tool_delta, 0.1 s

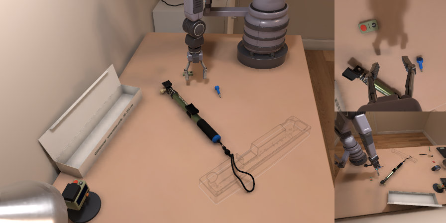R 48 607 856, 0 100 0, 100 0 0, 55. Camera 1406, -7 67 74, 100 10 0

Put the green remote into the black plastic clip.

R527492500500500501500
